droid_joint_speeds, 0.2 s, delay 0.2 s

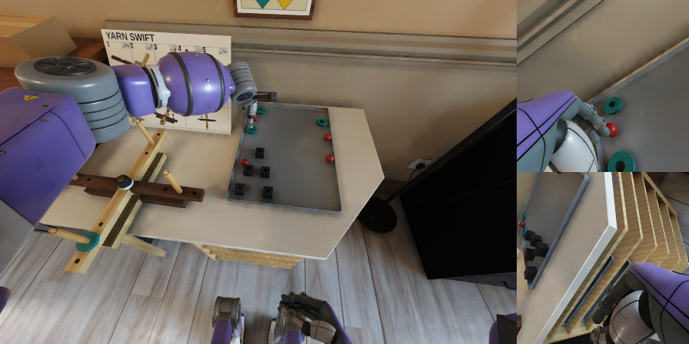R joints -32 37 -18 133 -147 5 -96, 171 -53 12, 23 96 -15, 70 -27 -66, 4, tips 15 37 125, 21 56 125, 4 56 125, -12 57 122. L joints 114 21 -101 66 52 -54 67, 697 95 57, 0 0 -100, -100 -8 0, 49, tips 15 -15 124, 24 -78 126, 7 -78 126, -10 -40 66. Torso joints 324. Base. Head 7 56. Camera 184 8 492, 55 7 -83, 12 -99 0

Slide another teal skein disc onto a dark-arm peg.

[0.00, 0.00, 0.00, 0.00, 0.00, 0.00, 0.00, 0.96, 0.000, 0.000, 0.000, 0.000, 0.000, 0.000, 0.000, 0.000, 0.000, 0.000, 0.000, 0.000, -0.16, -0.08, 0.00, -0.18, -0.11, 0.13, 0.02, 0.54, 0.005, -0.032, 0.000, -0.005, 0.017, 0.000, -0.005, 0.016, 0.000, 0.000, 0.000, -0.005, 0.000, 0.000, 0.000, 0.00, 0.00, 0.00]
